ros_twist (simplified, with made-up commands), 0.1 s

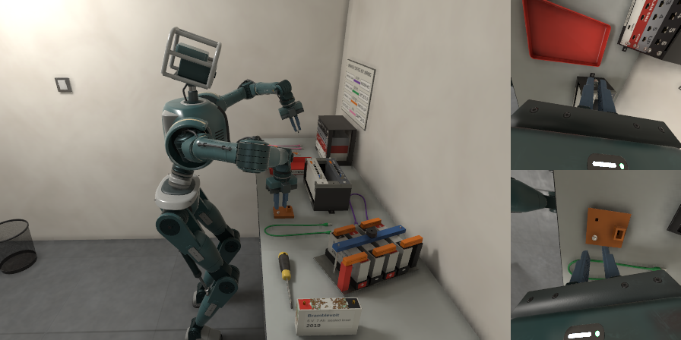R 368 -194 63, -1 0 -100, 93 36 0, 24. L 481 224 237, 37 -1 -93, 93 4 37, 9. Base. Camera 250 -1205 712, 2 90 -44, 100 -2 0

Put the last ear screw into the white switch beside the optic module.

right_twist: {linear: {x: -0.008, y: 0.019, z: -0.026}, angular: {x: 0.00, y: 0.00, z: 0.00}}
right_gripper: {position: 0.024}
left_twist: {linear: {x: 0.000, y: 0.000, z: 0.000}, angular: {x: 0.00, y: 0.00, z: 0.00}}
left_gripper: {position: 0.000}
cmd_vel: {linear: {x: 0.000, y: 0.000}, angular: {z: 0.00}}
